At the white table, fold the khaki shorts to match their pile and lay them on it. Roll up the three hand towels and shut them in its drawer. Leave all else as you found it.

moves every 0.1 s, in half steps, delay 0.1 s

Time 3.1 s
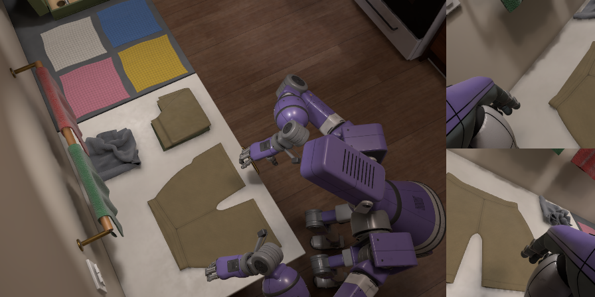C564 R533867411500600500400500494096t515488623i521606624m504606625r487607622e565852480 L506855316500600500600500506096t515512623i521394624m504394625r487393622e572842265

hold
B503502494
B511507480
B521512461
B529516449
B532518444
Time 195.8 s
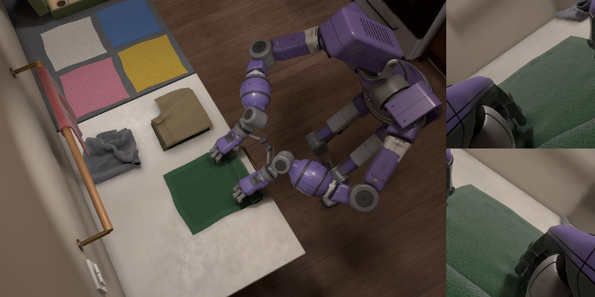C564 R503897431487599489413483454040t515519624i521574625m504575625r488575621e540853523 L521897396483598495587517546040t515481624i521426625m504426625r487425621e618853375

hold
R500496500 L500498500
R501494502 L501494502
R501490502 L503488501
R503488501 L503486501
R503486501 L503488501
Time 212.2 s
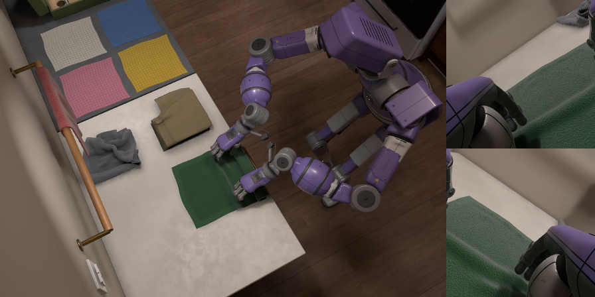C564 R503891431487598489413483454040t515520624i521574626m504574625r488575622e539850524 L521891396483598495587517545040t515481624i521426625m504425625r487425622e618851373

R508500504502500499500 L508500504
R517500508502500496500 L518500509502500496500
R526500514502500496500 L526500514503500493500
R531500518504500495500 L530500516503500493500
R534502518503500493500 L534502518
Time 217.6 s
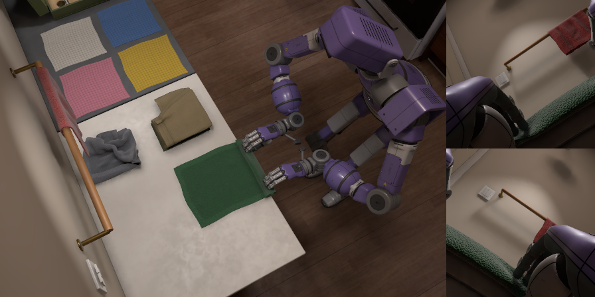C564 R527904444426553458453415475022t515528624i521565626m504565625r488565622e558875540 L545904409423553464547585525023t515473624i521435626m504434626r487434622e643875380

R497494499t500504500i500494500m500494500r500495500 L499496498t500496500i500507499m500506500r500506500
Rt500504500i500493500m500494500r500494500 L497496499t500496500i500508499m500506500r500507499
R497496499t500504500i500493499m500493499r500494500 L497496499t500496500i500508499m500506499r500507499
R497496499t500505500i500492499m501493499r500494500 L499496498t500496500m500506499r501507499
R496496498t500505500i500493499m501493499r500494500 L499496498t500496500i500506500m500506500r501506500
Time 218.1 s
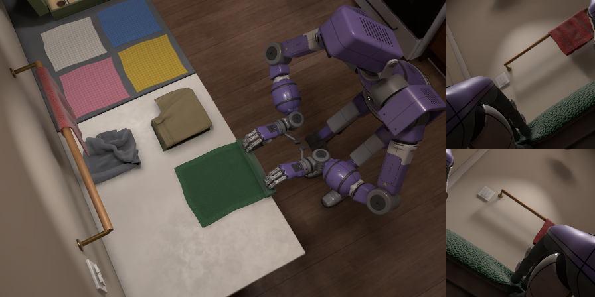C564 R527902443427553458453415475010t515532625i521557626m504557626r488556622e558875540 L545902409423553464547585525010t515468625i521444626m504442625r487443622e643875380

R496496498t500506499i500493499m500493499r500494500 L497496499t500495500i500506500m500505500r500506500
R496496498t499507499i500493499m500493499r500494500 L497496499t499494500i500507499m500506500r500506500
R497496499t499502499i500493499m500493499r500494499 L497496499t499493500i500508498m500507499r500506499
R497496499i500493498 L499496498t500492499m500508499r500506499
Rt500509498i499495498m500495498 L499496498m501504498
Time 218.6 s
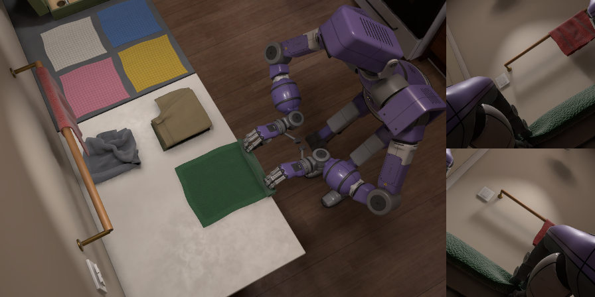C564 R526901443427553458453415475006t515531625i522551626m504552627r487547621e558874540 L545901409423553464547585525003t515466626i522448626m503448627r487451622e643875380

R499498498t501517496i499493497m501495497 Lt501485495i499510496m501506497
R499498498t502523493i498490496m501493496 Lt501478493i498513495m501508496
Rt502522492i498488495 L497500499t501476491i498515494m501508496
hold
hold
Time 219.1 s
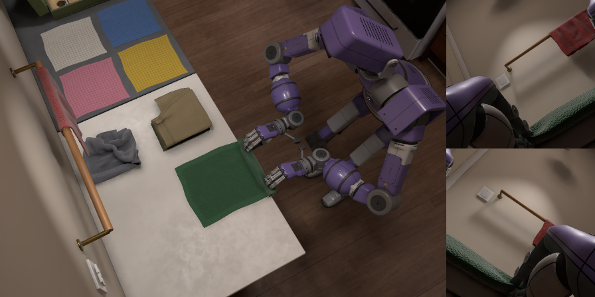C564 R526900443427553458453415475003t515534625i520552626m504553627r488547621e557874540 L544901409424553464547585525001t517465626i525451625m504448627r487453622e643874380

Rt502521493 Li494512495m500508496
R498500501501500497500t503529488i500483493m501489494 L500500500502500499500t502469487i493515493m500510494
R497498499503500493500t503531487i499482492 L499498498503500493500t503466485i494517492m501511494
R497496499507500488500t504532487m501488494e488488501 L498496497506500487500i497519491
R496494498510500483500t504532486i501482492 L498494497508500483500
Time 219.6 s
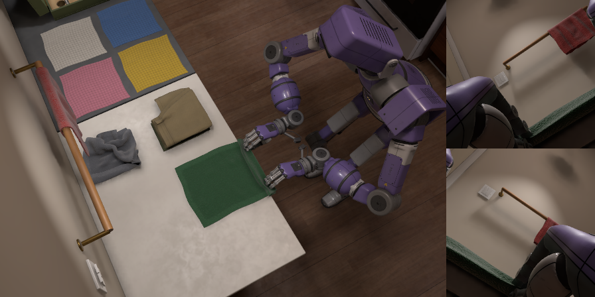C564 R526900443429557459449418473002t517535625i523551626m504553627r488547621e556873541 L544900408426558465551582527000t515465626i522450625m505449626r487453621e643874379

R496492498511500481500 L496492498511500481500e493482486
R494490499512500478500 L493490497513500477500e489478483
R495490496512500475500i496482492m500488494 L493490497513500477500e490480485
R495490496512500475500 L493490497513500477500e488480486
R493492497512500475500t502532486 L493492497512500475500
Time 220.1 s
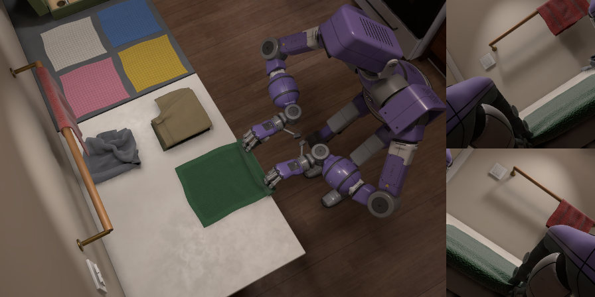C564 R525898442445577467432436465001t516535625i521551626m503551626r488547621e552868541 L543898408441577473568564536000t515465626i522451625m506449626r487453621e641869375

R493492497513500477500t503533486i498481492 L493492497512500475500
R492492496513500477500 L493492497513500477500
R492494496512500475500m502489494 L492494496513500477500
R492494496514500474500 L492494496514500474500
R492494496515500476500t503534485e478474486 L492494496514500474500
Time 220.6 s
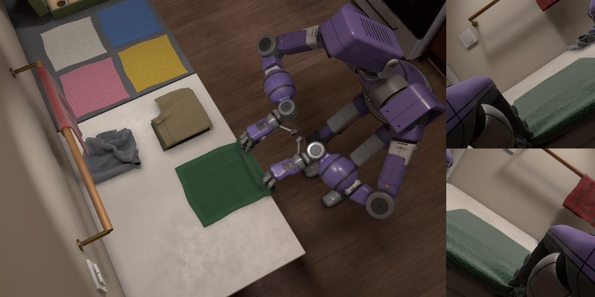C564 R524897442462589476421455459001t516534626i521550625m505551626r488547621e548863539 L542897407459589482579545542000t515465626i522451625m506449626r487453621e636864373

R491494497513500477500e478472486 L492494496513500477500m499510495
R491494497512500475500 L491494494513500477500
R489494495512500475500 L491496494512500475500e474474493
R489494495513500477500 L488494493512500475500
R489496495513500477500 L488496493512500475500
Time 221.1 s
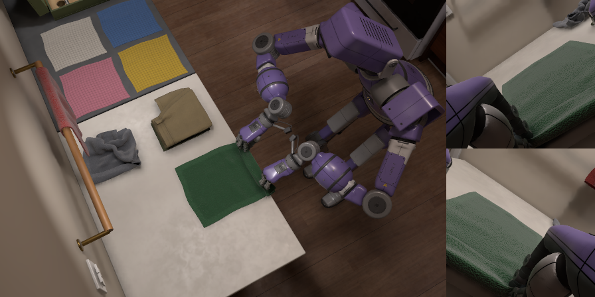C564 R523896441483598487413479455001t516534626i521549625m505551626r488547621e543857534 L540896406480598493587521546000t515465626i522451625m505450626r487453621e629858371

R488498493513500477500 L489496495513500477500
R488498493514500474500 L489496495513500477500
R488496493512500475500 L488498493513500477500
R488498493513500477500 L488498493512500475500
R489500495513500477500 L490500492512500475500
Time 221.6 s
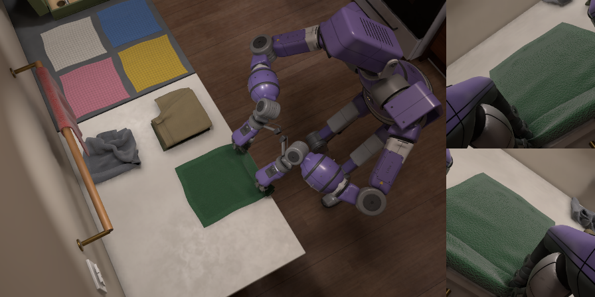C564 R520896440506600499411505454001t516534626i521549625m505551626r488547621e540853527 L538896405503600505588495547000t515465626i522451625m505450626r487453621e622854372

R488500496513500477500 L488500493513500477500
R488500493512500475500e490482471 L488500493513500477500
R487500494512500475500 L488502493512500475500e468482510
R487502494513500477500 L488502493512500475500
R487502494512500478500 L488502493513500477500
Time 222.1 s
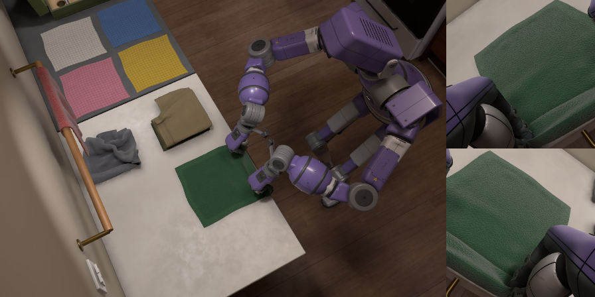C564 R518896439530594512416533457001t516534626i521549625m505550626r488547621e538849519 L536896404527594518584467544000t515465626i522451625m505450625r487453621e614850375

R488502493512500478500 L488502493512500478500
R488504493513500477500 L488502493512500478500
R488504493513500477500 L487504492513500477500
R488504493513500477500 L487506492512500475500
R487506494513498477500 L488504493512500475500
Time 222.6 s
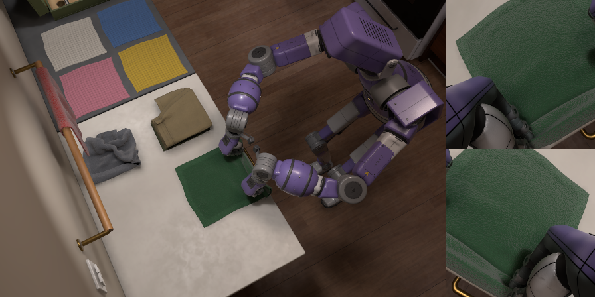C564 R516896437550583522426555462001t516533626i521549625m505550625r488547621e538846507 L533896403547583529574445539000t515465626i522451625m505450625r487453621e604847382

R487504494512498478500 L489506495512500478500
R489506495509500482500 L489506495509500482500
R493504497507500486500 L492504496506500487500
R496504498505500489500 L496502498505500489500
R497502499504500495500 L499502498
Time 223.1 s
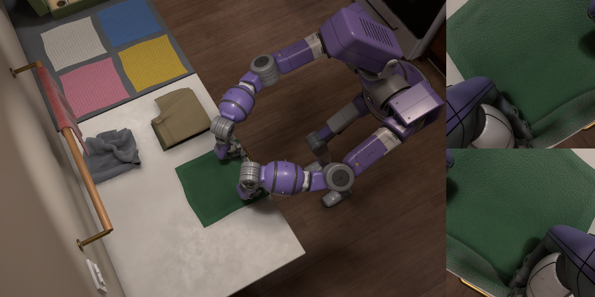C564 R514897436562573528435568466001t516533626i521549625m505550625r488547621e540843495 L532897402558573535565432534000t515465626i522451625m505450625r487453621e595843390

hold
R500500500 L499500498
hold
hold
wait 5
R497498499 L499498498502500499500
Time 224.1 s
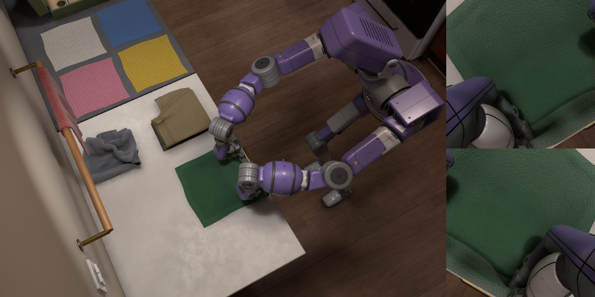C564 R514897436562573529435568466001t516533626i521549625m505550625r488547621e541842494 L532897402558574535565432534000t515465626i522451625m505450625r487453621e595843391

R494496499 L496498498
R492498496 L492498496
R489502495501500497500 L489500495499500498500
R488504493 L487502492501502497500
R486504493 L486504493
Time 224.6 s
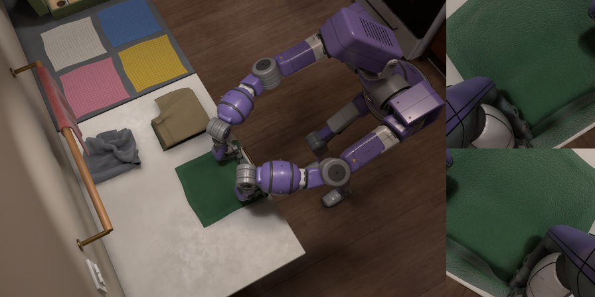C564 R512897435563572529436569466001t516533626i521549625m505550625r488547621e542840490 L530897401560572535564431533000t515465626i522451625m505450625r487453621e591841395

R486502493 L487504494
R488502493502500499500 L488502493
L494502494
hold
hold
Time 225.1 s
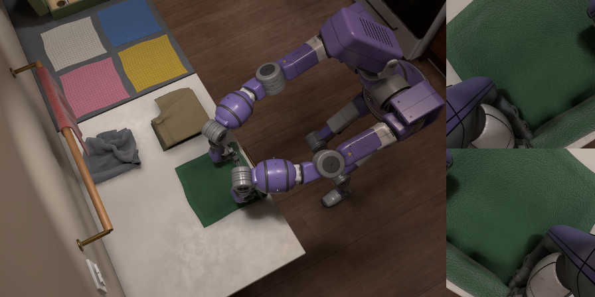C564 R509897434563572529436570467001t516533626i521549625m505550625r488547621e544838483 L527897400560572535564431533000t515465626i522451625m505450625r487453621e588839399

hold
R500498500493500512500t503534485r500501500 L500498500495500511500r500499500
R501494502488500522500t501523491i499493497m499498498r499507501 L500494500488500522500t503477491i498508496m499501498r500493501
R501492504485500527500t500503497i500513502m498513500r499518502 L503492501485498527500t501499497i499489501m499487500r499483501
R497492499484500530500t499487499i500522501m499522500r500521501e481514573 L500492500484498530500t501514499i499479501m499478501r498475500e550516445
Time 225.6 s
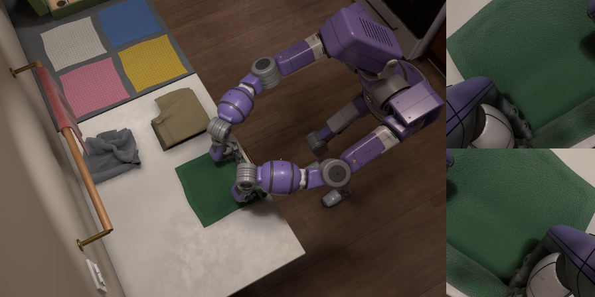C564 R509896434550584522426555461006t516536624i521556627m504557625r487558623e540842497 L527896399547584528574445539004t514463624i522445626m504443625r487442622e596843389

R496496498484500530500t499483500i500521500r500521500 L496494498485500532500t501519500i499477500m500482500r500481500
R497496495482500531500t499483501i500517498m500514500r501512499 L496496498485502532500i499482499m500486500r501488499
R496496498482500531500t500493500i500507499m500506500r501506499 L496496498485500532500t500507500i500492499m500494499
R496492498482500531500t500499500m500502500 L496494498484500530500t500501500i500498500m500497500
R496496498485500527500i500499500r500501500 L494494499486500529500i500501500
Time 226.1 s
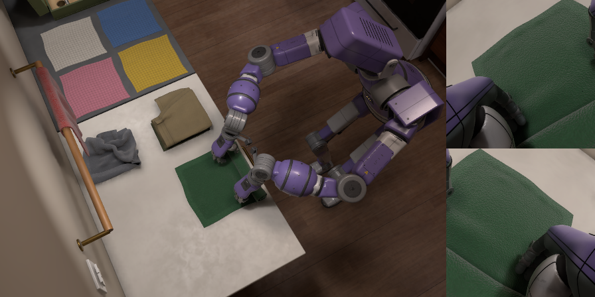C564 R507895433526596510415527456041t515519625i521575625m504575626r488574622e538846512 L525896398523596516585472545041t515481625i521425625m504425625r487426621e607847379

R494498494487500523500 L492498498488500525500i500501500
R491500494488500522500 L491500497488500522500
R492500496488500522500 L492500496489500519500
R492498496488500522500 L492498496488500522500
R492498496489500519500 L492498496488500522500e518506491
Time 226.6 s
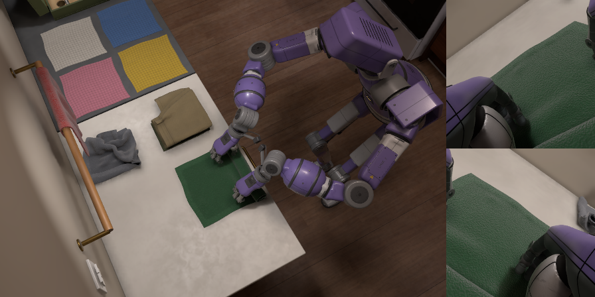C564 R504895431504600498411503454040t515519625i521574625m504574625r488575622e538849518 L522895397501600505589497546040t515481625i521426625m504425625r487426621e613850376

R492498496489500519500 L492500496490500521500
R491498497488500522500e502506518 L491498494490500521500
R493500497492500517500 L493498497491500516500
R499500498496500508500
hold
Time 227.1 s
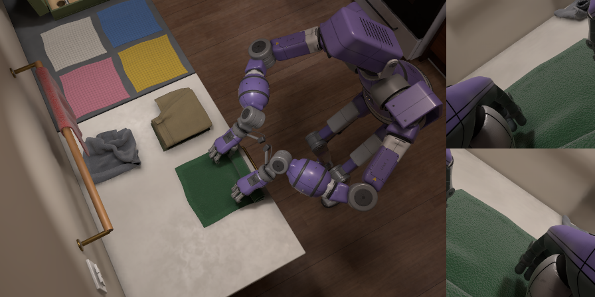C564 R502895430489599490412486454040t515519625i521574625m504574625r488575622e539851521 L519895396486599497588514546040t515481625i521426625m504425625r487426621e616852375

L502502499500500500500
hold
L500500500
hold
R500494500 L500494500498500501500
R501488502499500503500 L503490501
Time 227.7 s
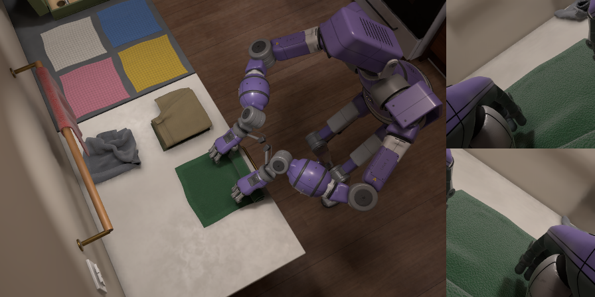C564 R502894430489599490412486454040t515519625i521574625m504574625r488575622e539851522 L520894396486599496588515546040t515481625i521426625m504425625r487426621e616852375

R502486503 L504486502499500503500
R502488503499500503500 L504486502499500503500
R503486501 L504486502498500504500
R503486501497500502500 L503486501
R503490501
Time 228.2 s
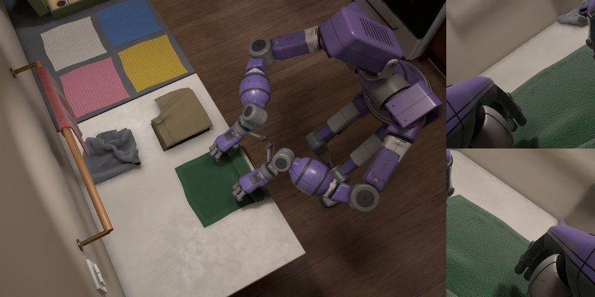C564 R502890430487598489413483455040t515519625i521574625m504574625r488575622e539850523 L521891396483598495587517546040t515481625i521426625m504425625r487426621e617851374

hold
L500500500
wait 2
R505500504502500499500 L505500504502500499500
R512500507502500496500 L512500507502500496500
R519500511504500495500 L518498509502500496500
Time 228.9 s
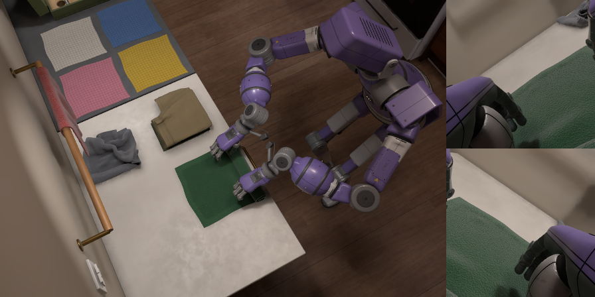C564 R504890432488599490412485454040t515519625i521574625m504574625r488575622e539850524 L522890397485599496588515546040t515481625i521426625m504425625r487426621e618851373

R525498512504500495500 L525498512504500495500
R527498515504500495500 L529500514503500493500
R527500515501500494500 L527500515501500494500
R527500515502500496500 L527500515e510498493
R526500514 L526500514502500499500e511492491
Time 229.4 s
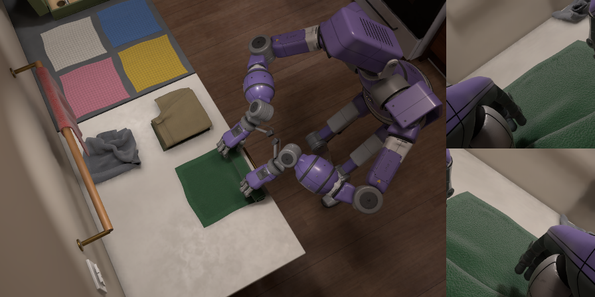C564 R511890435492599492412489454040t515519625i521574625m504574625r488575622e539850527 L529890401488599498588511546040t515481625i521426625m504425625r487426621e620851372

R526500514 L526498514502500499500e512498492
R526502514 L526500514
R525508512497500502500e504502517 L525510512498500504500
R524518510494500506500 L522518512496500508500
R516524509497500507500 L516526509
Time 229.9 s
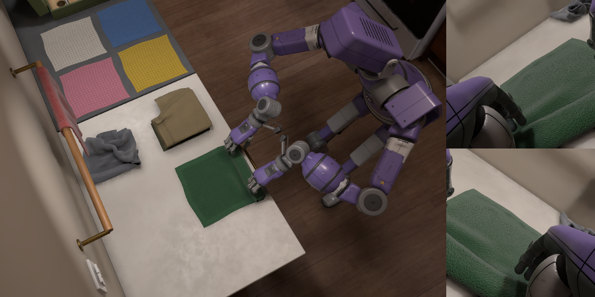C564 R518892439489599490412485454040t515519625i521574625m504574625r488575622e540852531 L536892404485599496588515546040t515481625i521426625m504425625r487426621e625853371

R507530503 L505528504
R500526500 L500526500
R500524500 L500524500
R500518500 L501520502
R500514500 L500514500
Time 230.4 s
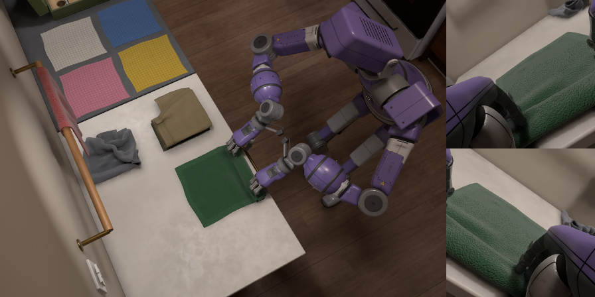C564 R518898439488599490412485454040t515519625i521574625m504574625r488575622e542855531 L537898404485599496588515546040t515481625i521426625m504425625r487426621e626856372

R500508500 L500508500
L500504500
L500502500500500500500
Lr501499501
hold
R501504502498500504500 L503504501498500504500m500501500
R504504502494500509500 L505506504495500511500
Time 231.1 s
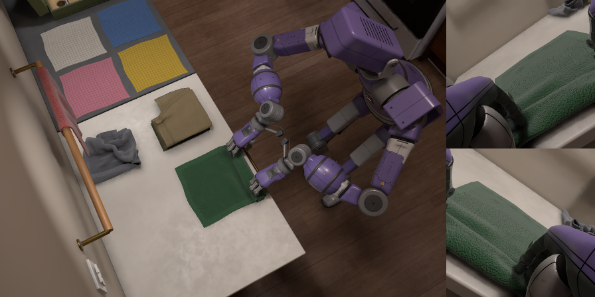C564 R519899439487599489413483454040t515519625i521574625m504574625r488575622e542856532 L537899404484599495587516546040t515481625i521425625m504425625r488425622e627856372

R508506504493500514500 L508506504493500514500
R511508505491500518500 L511508505491500518500
R513510506488500522500 L513510506488500522500r500500499
R512508507487500523500e514518517 L514510507487500523500r499500499e523518502
R512510507487500523500m500500499 L512510507487500523500
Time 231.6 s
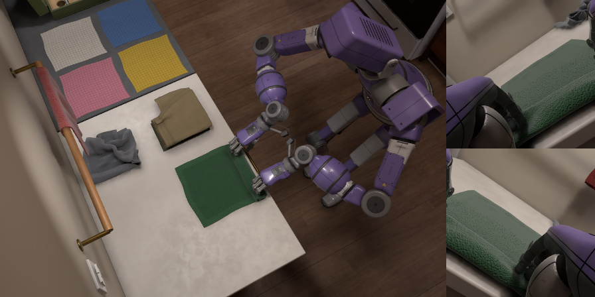C564 R520900440472594482416467456040t515519625i521575625m504575626r488575622e545860536 L538900405469594488583534544041t515481625i521425625m504425625r488424622e632861372

R512510507487500523500 L512510507488500525500i501501500
R512510507486500526500 L511510505488500525500r500501500
R511510505486500526500m501499500 L511510505486500526500
R508512504486500526500 L508512504485500527500
R507512503486500529500m500498500e519522507 L508512504486500529500
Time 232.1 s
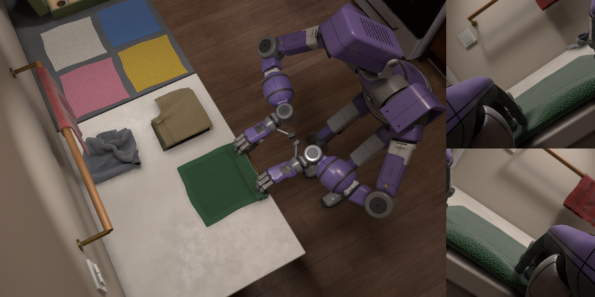C564 R522902441452583471427444462041t515519625i521575625m504575625r488575622e551867539 L540902406448582477573557538040t515481625i522425625m504425625r487425621e638868375

R507512503486500529500i500499500e518522502 L508512504486500529500i499502500m500502500
R507510503485500527500e520522501 L507512503485500527500
R508510504486500526500m500498500e519522499 L507510503486500526500
R508510504487500523500 L506508506488500522500
R509508503489500519500 L509510506491500518500
